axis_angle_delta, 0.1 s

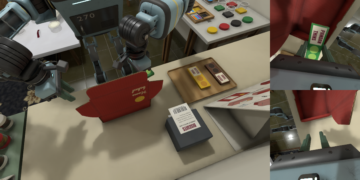R 580 -180 152, 0 25 -97, 100 0 0, 30. L 565 85 112, 0 0 -100, -98 -22 0, 48. Base. Camera 913 -13 568, -53 11 -84, 33 94 -8

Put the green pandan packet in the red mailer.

left position: 0.3 -4.3 -0.4; rotation: 0.00 0.00 -1.00 9.0; gripper: 4.7
